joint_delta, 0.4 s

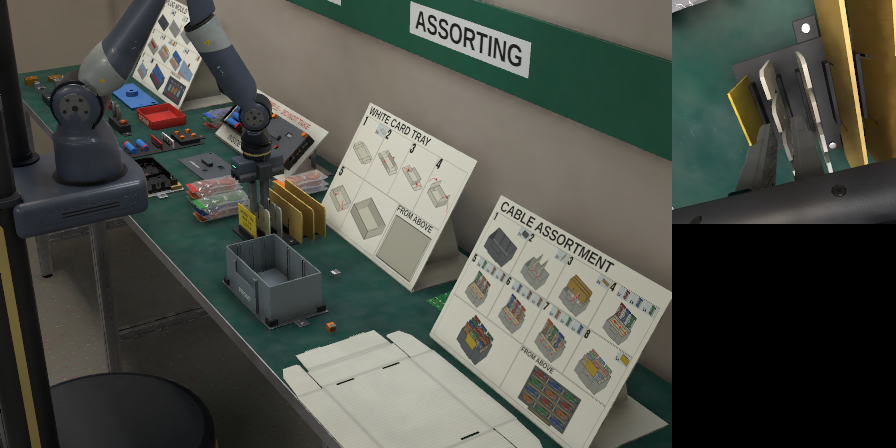R joints 29 46 105 0 29 -120, 389 -180 80, 0 0 -100, 100 1 0, 16. Torso joints 581. Base. Camera -443 -1992 1000, 45 78 -44, 87 -50 0

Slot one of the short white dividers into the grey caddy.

R499500501500499501486 B500500500
